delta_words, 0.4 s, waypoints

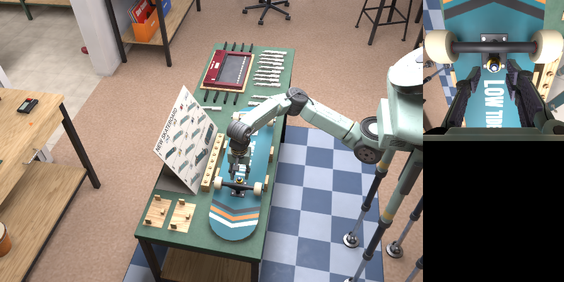R 33 1208 956, 0 100 0, -97 0 24, 44. Base. Camera 1346, -5 72 69, 100 7 0

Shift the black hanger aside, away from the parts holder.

R left 2 down 37 near 3 tipaway 0
